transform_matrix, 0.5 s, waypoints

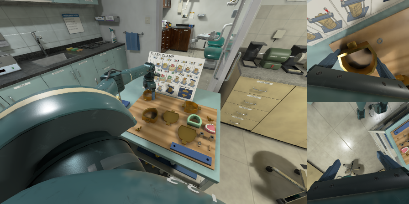R 384 -244 326, 0 0 -100, 0 100 0, 110. L 486 594 28, 0 0 -100, -21 -98 0, 101. Base. Head 50 40. Camera 83 65 516, 49 59 -65, 77 -64 0
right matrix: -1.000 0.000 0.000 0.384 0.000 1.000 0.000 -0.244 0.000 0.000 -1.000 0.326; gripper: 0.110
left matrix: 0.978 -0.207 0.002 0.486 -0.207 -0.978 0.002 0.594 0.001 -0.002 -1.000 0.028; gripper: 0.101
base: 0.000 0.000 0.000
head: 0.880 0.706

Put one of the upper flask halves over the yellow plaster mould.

left matrix: 0.978 -0.206 0.002 0.480 -0.206 -0.978 0.003 0.595 0.002 -0.003 -1.000 0.080; gripper: 0.091
